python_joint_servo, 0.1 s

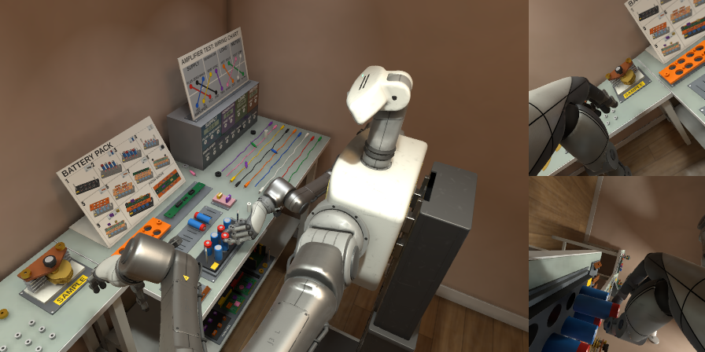R joints 15 44 -62 133 24 -24 -64, 434 13 88, 76 50 -41, -53 85 5, 9, tips 16 33 134, 17 69 136, 7 49 67, -11 47 60. L joints -15 97 5 144 54 -58 64, 464 401 247, 0 0 -100, -100 0 0, 104, tips 9 10 133, 25 -112 135, 7 -113 135, -11 -113 131. Torso joints 753. Base. Camera -19 739 1013, 33 -71 -62, -89 -46 5
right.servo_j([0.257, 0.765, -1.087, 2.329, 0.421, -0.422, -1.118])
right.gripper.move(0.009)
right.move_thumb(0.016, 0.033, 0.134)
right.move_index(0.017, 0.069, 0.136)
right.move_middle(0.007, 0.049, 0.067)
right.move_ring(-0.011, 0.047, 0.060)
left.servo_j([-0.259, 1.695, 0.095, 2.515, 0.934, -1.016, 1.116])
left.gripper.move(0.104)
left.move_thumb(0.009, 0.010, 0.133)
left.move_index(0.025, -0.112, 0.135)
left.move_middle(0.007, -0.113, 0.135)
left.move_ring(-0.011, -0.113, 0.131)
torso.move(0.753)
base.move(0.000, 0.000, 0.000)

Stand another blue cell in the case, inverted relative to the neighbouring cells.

right.servo_j([0.267, 0.770, -1.090, 2.324, 0.439, -0.423, -1.108])
right.gripper.move(0.000)
right.move_thumb(0.018, 0.051, 0.128)
right.move_index(0.019, 0.052, 0.130)
right.move_middle(0.007, 0.049, 0.068)
left.servo_j([-0.258, 1.695, 0.094, 2.514, 0.934, -1.016, 1.116])
base.move(0.000, 0.000, 0.001)
